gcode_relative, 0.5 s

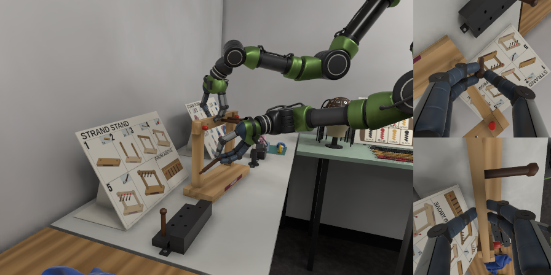R 641 7 268, 0 0 -100, -99 17 0, 10, tips 0 -14 144, 12 13 146, -12 13 147. L 557 171 178, 68 24 -69, 39 68 62, 6, tips 0 11 144, 12 -13 146, -12 -12 146. Base. Camera 328 928 442, 33 -91 -25, -94 -35 3

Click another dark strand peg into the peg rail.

T1 G91 G1 X0.1 Y0.3 Z-0.1 A0.0 B0.0 C0.0 S0.0
T1 M100 (thumb) 0.0 -1.0 0.0
T1 M100 (middle) 0.0 -1.3 -1.1
T2 G91 G1 X-29.8 Y-93.7 Z51.1 A8.4 B-27.2 C-21.7 S0.0
